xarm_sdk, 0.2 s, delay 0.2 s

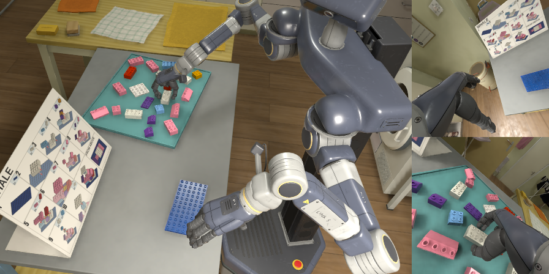R 468 -339 30, 0 0 -100, 96 -29 0, 43, tips 15 18 124, 24 75 125, 6 76 125, -10 40 66, -21 39 60. L 390 404 281, 0 0 -100, -100 0 0, 96, tips 15 12 123, 21 -106 124, 4 -106 125, -13 -107 122, -28 -104 102. Base. Camera 508 794 1034, -13 -66 -74, -99 13 5
right.set_servo_cartesian([468.5, -338.7, 29.7, 179.8, -0.1, 73.4])
right.set_gripper_position(378)
right.move_thumb(15.1, 17.9, 124.0)
right.move_index(23.7, 75.4, 124.9)
right.move_middle(6.4, 75.7, 124.9)
right.move_ring(-9.7, 40.1, 66.5)
right.move_little(-21.5, 38.9, 59.7)
left.set_servo_cartesian([390.4, 403.9, 281.0, 179.8, -0.1, -90.0])
left.set_gripper_position(850)
left.move_thumb(15.1, 12.0, 123.1)
left.move_index(21.1, -105.7, 124.2)
left.move_middle(4.0, -106.2, 125.3)
left.move_ring(-12.5, -106.9, 121.5)
left.move_little(-28.1, -104.4, 102.2)
base.move(0.0, 0.0, 0.0)

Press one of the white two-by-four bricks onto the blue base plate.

right.set_servo_cartesian([468.3, -339.5, 30.2, 179.8, -0.1, 73.4])
right.set_gripper_position(290)
right.move_thumb(15.2, 23.5, 124.0)
right.move_index(23.7, 69.9, 124.9)
right.move_middle(6.3, 69.9, 124.9)
right.move_little(-21.3, 38.9, 59.9)
left.set_servo_cartesian([390.6, 403.9, 281.0, 179.9, -0.1, -90.0])
